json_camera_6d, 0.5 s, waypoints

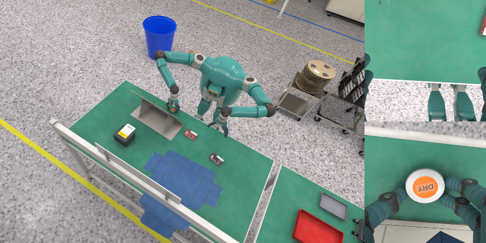R -85 -100 1847, -10 64 76, 92 35 -17, 42, tips 0 -31 146, 12 31 147, -12 25 146. L 266 68 1608, -10 58 81, -86 -46 22, 126, tips 0 75 145, 12 -74 147, -12 -74 147. Base. Camera 1464, 10 -58 -81
{"right": {"position": [-0.085, -0.100, 1.847], "rotation": [0.372, -0.687, 0.624, 0.923, 0.346, -0.169], "gripper": 0.042, "thumb": [0.000, -0.031, 0.146], "index": [0.012, 0.031, 0.147], "middle": [-0.012, 0.025, 0.146]}, "left": {"position": [0.266, 0.068, 1.608], "rotation": [-0.506, 0.670, -0.543, -0.857, -0.465, 0.224], "gripper": 0.126, "thumb": [0.000, 0.075, 0.145], "index": [0.012, -0.074, 0.147], "middle": [-0.012, -0.074, 0.147]}, "base": [0.000, 0.000, 0.000]}

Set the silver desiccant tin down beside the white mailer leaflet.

{"right": {"position": [-0.085, -0.100, 1.848], "rotation": [0.372, -0.687, 0.624, 0.923, 0.346, -0.169], "gripper": 0.064, "thumb": [0.000, -0.043, 0.145], "index": [0.012, 0.038, 0.147], "middle": [-0.012, 0.037, 0.146]}, "left": {"position": [0.266, 0.068, 1.608], "rotation": [-0.506, 0.671, -0.543, -0.857, -0.464, 0.224], "gripper": 0.126, "thumb": [0.000, 0.075, 0.145], "index": [0.012, -0.074, 0.147], "middle": [-0.012, -0.074, 0.147]}, "base": [0.000, 0.000, 0.000]}
